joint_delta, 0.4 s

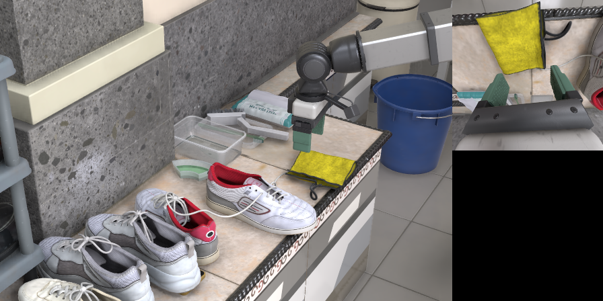R joints 60 76 124 113 0 -76 22, 316 -653 550, 0 1 -100, 99 14 0, 76. Camera 1646 -22 1394, -72 -46 -52, -54 84 0

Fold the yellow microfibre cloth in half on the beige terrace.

R511454511511499545487500
